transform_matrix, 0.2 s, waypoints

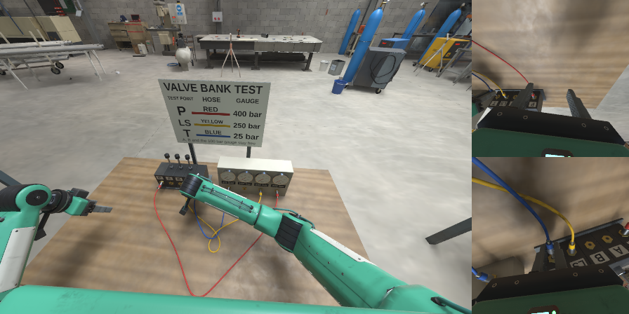R 565 218 56, 45 17 -88, 3 98 20, 14. L 417 536 161, 41 -13 -90, 29 96 0, 70. Base. Camera 136 8 705, 73 4 -68, 5 -100 0
right matrix: -0.892 0.029 0.452 0.565 0.118 0.978 0.169 0.218 -0.437 0.204 -0.876 0.056; gripper: 0.014
left matrix: -0.863 0.295 0.410 0.417 0.266 0.956 -0.127 0.536 -0.429 0.000 -0.903 0.161; gripper: 0.070
base: 0.000 0.000 0.000

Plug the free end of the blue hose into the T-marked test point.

right matrix: -0.891 0.028 0.452 0.581 0.117 0.978 0.170 0.217 -0.438 0.204 -0.876 0.056; gripper: 0.000
left matrix: -0.863 0.295 0.410 0.417 0.266 0.956 -0.126 0.536 -0.429 0.000 -0.903 0.161
